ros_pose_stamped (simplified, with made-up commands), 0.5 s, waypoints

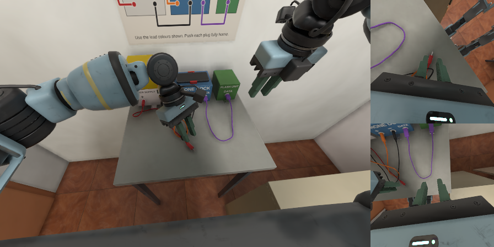R 475 -226 205, 18 1 -98, 10 -100 0, 26. L 441 -39 72, -35 -30 -89, -66 75 0, 21. Base. Head -5 52. Camera 213 -7 424, 61 -5 -79, -9 -100 0
right_pose: {position: {x: 0.4750, y: -0.2257, z: 0.2050}, orientation: {x: -0.995, y: -0.050, z: -0.091, w: 0.002}}
right_gripper: {position: 0.0257}
left_pose: {position: {x: 0.4408, y: -0.0391, z: 0.0722}, orientation: {x: 0.341, y: -0.909, z: 0.082, w: 0.224}}
left_gripper: {position: 0.0214}
base: {forward: 0.0000, left: 0.0000, turn_left: 0.000}
head: {pan: -0.088, tilt: 0.906}

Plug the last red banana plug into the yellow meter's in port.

right_pose: {position: {x: 0.4751, y: -0.2256, z: 0.2052}, orientation: {x: -0.995, y: -0.050, z: -0.091, w: 0.003}}
left_pose: {position: {x: 0.4390, y: -0.0409, z: 0.0559}, orientation: {x: 0.302, y: -0.922, z: 0.073, w: 0.229}}
